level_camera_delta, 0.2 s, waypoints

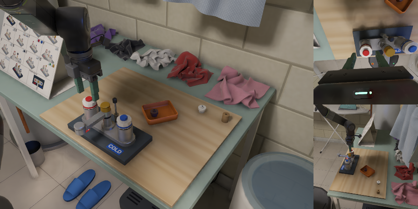R -212 473 667, 0 100 0, 79 0 -61, 59. Base. Camera 619, 0 61 79, 100 -1 0

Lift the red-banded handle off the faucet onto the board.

R500519500 B500500500
